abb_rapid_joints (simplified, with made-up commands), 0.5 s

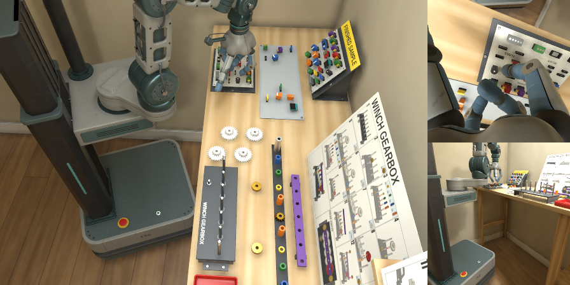R joints 49 -66 0 121 0 59 -26, 454 -38 872, -1 0 -100, 73 68 0, 84, tips 0 -126 136, 20 0 157, 0 -23 110, -20 0 157. Torso joints 477. Base. Camera 113 -912 1725, 17 57 -81, 96 -29 -1
MoveAbsJ [49.2,-66.3,0.4,120.8,-0.3,59.2,-25.6], v10, fine, tool0;
g_MoveTo 84.3;
Set_thumb [0.0,-126.5,135.6];
Set_index [20.0,0.0,156.9];
Set_middle [0.0,-23.2,109.5];
Set_ring [-20.5,0.0,157.1];
Set_torso [477.0];
Set_base [0.0,0.0,0.0];

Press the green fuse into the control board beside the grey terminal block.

MoveAbsJ [42.0,-43.8,17.1,99.5,-0.2,63.3,11.5], v300, fine, tool0;
Set_thumb [0.0,-126.3,135.7];
Set_index [19.9,0.0,156.9];
Set_middle [0.0,-23.1,109.8];
Set_ring [-21.1,0.0,156.8];
